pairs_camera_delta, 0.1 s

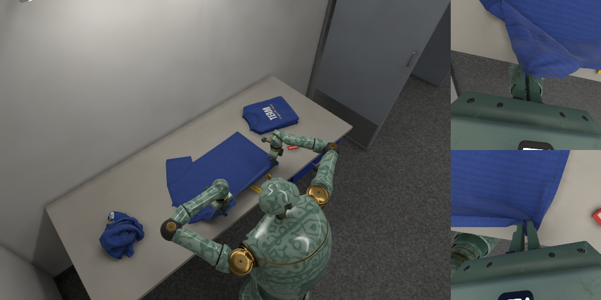R 294 64 1809, 2 63 77, 43 -71 57, 8. L -15 315 1544, 4 65 76, 77 -50 39, 5. Base. Camera 2342, -3 -63 -77

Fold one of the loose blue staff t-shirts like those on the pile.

R: position x=+6 y=+6 z=-1 rotation rx=+0.0 ry=+0.1 rz=-0.1 grip=+1 | L: position x=+18 y=+26 z=-6 rotation rx=+0.9 ry=-0.3 rz=+0.3 grip=-2 | base forward=+0 left=+0 turn_left=+0.0
